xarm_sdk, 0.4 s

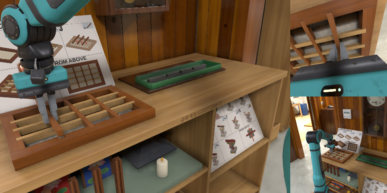R 443 434 47, 2 1 -100, -35 94 0, 11. Camera -112 325 307, 89 -23 -39, -26 -96 -4
arm.set_servo_cartesian([442.8, 434.5, 47.0, 179.8, 1.2, -159.5])
arm.set_gripper_position(83)

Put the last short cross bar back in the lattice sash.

arm.set_servo_cartesian([440.9, 433.4, 39.5, 179.8, 1.3, -159.5])
arm.set_gripper_position(0)
